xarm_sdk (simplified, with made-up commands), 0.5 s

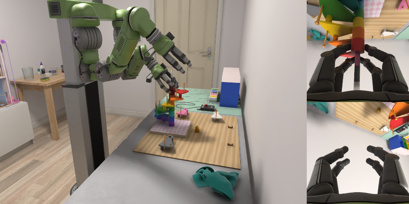R 580 -287 1169, 61 36 -71, -50 86 0, 44, tips 18 -30 147, 18 30 146, -18 29 146, -18 -30 146. L 493 -79 1017, 71 -7 -70, 9 100 -1, 25, tips 18 20 146, 18 -21 146, -18 -6 146, -18 6 145. Base. Camera 762 -1156 1310, -32 89 -31, 94 33 -1
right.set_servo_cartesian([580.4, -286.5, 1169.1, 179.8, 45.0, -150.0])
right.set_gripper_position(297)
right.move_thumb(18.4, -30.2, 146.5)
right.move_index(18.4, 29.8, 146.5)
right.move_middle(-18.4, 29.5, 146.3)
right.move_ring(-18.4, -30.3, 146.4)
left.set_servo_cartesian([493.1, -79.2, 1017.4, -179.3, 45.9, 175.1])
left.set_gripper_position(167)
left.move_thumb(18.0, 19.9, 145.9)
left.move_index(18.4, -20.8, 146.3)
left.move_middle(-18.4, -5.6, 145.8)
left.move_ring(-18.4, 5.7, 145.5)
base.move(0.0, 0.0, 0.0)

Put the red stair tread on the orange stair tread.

right.set_servo_cartesian([580.5, -286.4, 1169.1, 179.8, 45.0, -150.0])
right.set_gripper_position(296)
right.move_thumb(18.4, -30.3, 147.0)
right.move_index(18.4, 30.2, 146.4)
right.move_middle(-18.4, 29.3, 146.3)
right.move_ring(-18.4, -30.5, 146.4)
left.set_servo_cartesian([492.5, -79.0, 1018.0, -179.3, 45.9, 175.1])
left.set_gripper_position(281)
left.move_thumb(18.0, 30.9, 146.1)
left.move_index(18.4, -31.7, 146.5)
left.move_middle(-18.4, -21.5, 146.1)
left.move_ring(-18.4, 21.5, 145.8)
base.move(0.0, -0.1, 0.0)
